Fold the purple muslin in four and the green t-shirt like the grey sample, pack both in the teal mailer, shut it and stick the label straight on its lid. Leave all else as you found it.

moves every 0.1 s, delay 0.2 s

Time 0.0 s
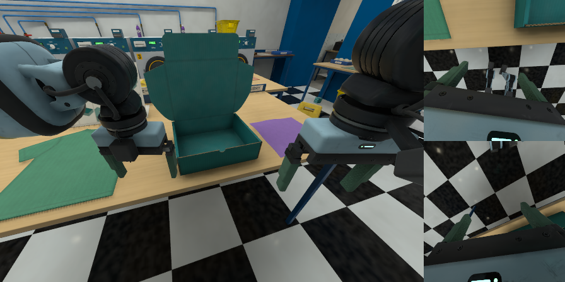C537 R550556289500600500400500501110e621516266 L465566304501600500600499499110e393524280 E500538

hold
E510499
E534497
E568493
E599490
E620488
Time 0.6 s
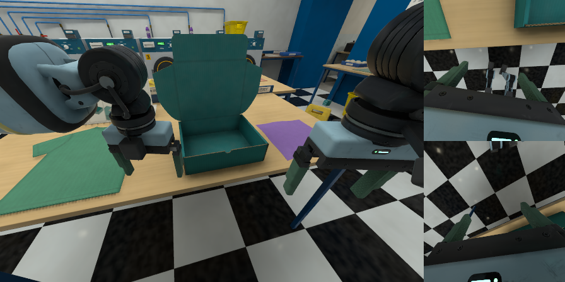C536 R554557285500600500400500508110e624516257 L471566307501600500600499491110e397524288 E505537

E623488
E608489
E578492
hold
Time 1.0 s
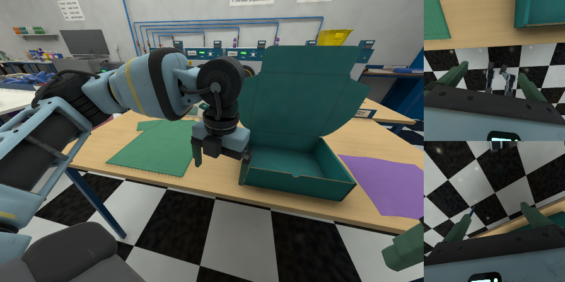C533 R575558253500600500416501555110e622517195 L511567312501600500584499445110e438525330 E533534

hold
hold
hold
hold
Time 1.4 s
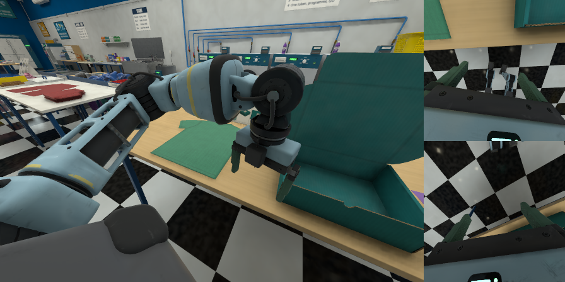C532 R578558237500600500429501571110e613518171 L528567308501600500571499429110e460525341 E545533

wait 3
R500501500 L500501500
Re500498500 Le500498500
Re500496499 Le499496500
Re500494499 Le499494500
R500501500e501494499 Le499494500
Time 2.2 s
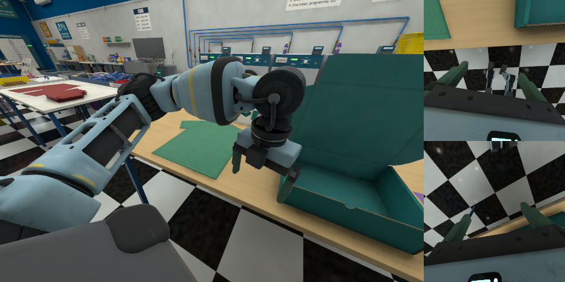C532 R578559237500600500429501571110e613518171 L529568308501600500571499429110e460526341 E545533

Re500492499 Le499493500
Re500492498 L500502500e499493500
Re500491499 Le498491500
Re500489499 Le498489499
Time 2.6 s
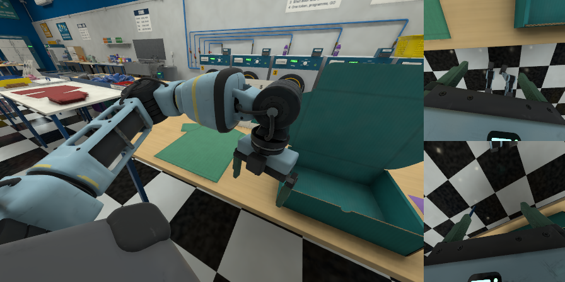C532 R579565238500600499429501571110e614521172 L530574309501600500571499429110e461529342 E545533

R500501500e500489499 Le499489499
Re500489499 Le499490499
Re500489499 Le499489499
Re500488499 Le499489499
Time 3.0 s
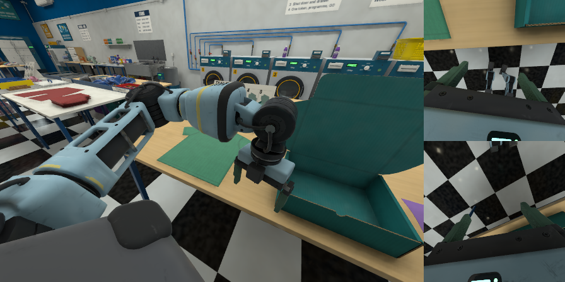C532 R581574240500600499429501571110e616524173 L531583311500600500571499429110e462532343 E545533

Re499487499 Le499488498
Re499488499 L500501500e499489498
Re499489500 Le499489498
Re499487499 Le499487497
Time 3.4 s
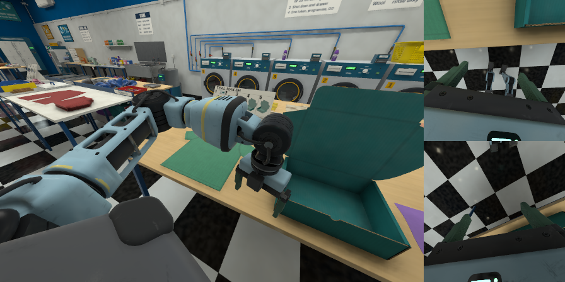C532 R583582242500600499429501571110e618528174 L533591312500600500571500429110e463536345 E545533

Re498485499 Le499486496
Re497483499 Le499484496
Re497486499 Le499486496
Re497487499 L499500499e499488495
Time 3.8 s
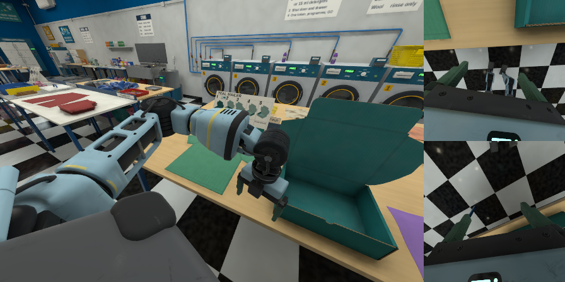C532 R586594245500600499429501571110e620532177 L537603316501600500571499429110e466541346 E545533

Re495484499 Le499485494
Re495484500 L500499500e500485493
R500500500e495488500 Le500489494
R500499500e496491499 L500499500e499491495
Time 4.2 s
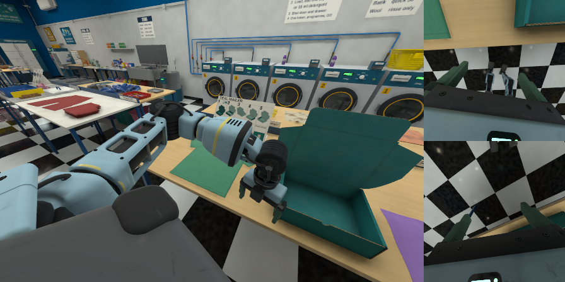C532 R590602249500600499429501571110e622536181 L540612319500600500571499429110e470545348 E545533

Re497493499 Le499493496
R500498500 L500498500
hold
L500499500
